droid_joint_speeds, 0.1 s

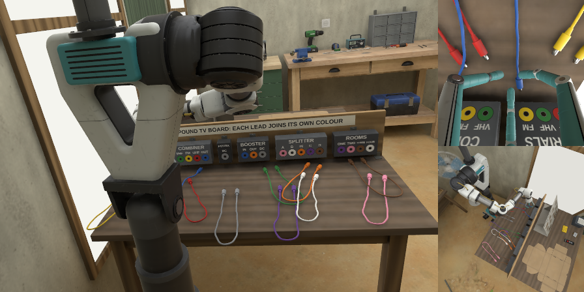R joints 65 -6 -102 80 51 -76 24, 524 237 33, 26 5 -96, 31 94 13, 32, tips 0 -23 199, 19 12 199, -19 11 199. Torso joints 481. Base. Camera -497 -338 616, 87 29 -40, 27 -96 -11

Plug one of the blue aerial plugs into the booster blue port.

[0.04, 0.19, 0.07, 0.42, -0.11, -0.20, 0.33, 0.86, 0.000, 0.020, 0.000, -0.020, -0.020, 0.000, 0.020, -0.010, 0.000, 0.000, 0.000, 0.000, 0.00]
